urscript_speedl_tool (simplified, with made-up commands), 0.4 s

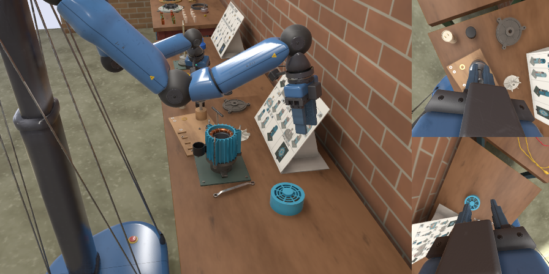R 253 524 850, 19 97 -17, -64 -1 -77, 46. L -38 701 1535, 11 94 32, 94 0 -33, 13. Base. Camera 906, -1 55 84, 100 2 0

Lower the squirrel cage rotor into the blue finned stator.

right: speedl(in_tool([0.000, 0.000, 0.000, 0.00, 0.00, 0.00]), a=5)
right: rq_move(129)
left: speedl(in_tool([-0.037, 0.055, -0.187, -0.04, -0.02, 0.14]), a=5)
left: rq_move(238)
set_base([0.000, 0.000, 0.000])
